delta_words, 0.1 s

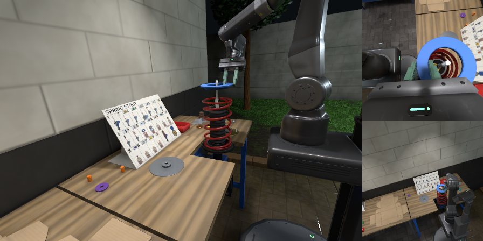R 211 87 777, -26 82 -51, -89 1 46, 32. Base. Camera 418, -2 30 95, 100 8 0

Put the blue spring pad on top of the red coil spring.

R down 37 tipaway 0 close 31 B500500500
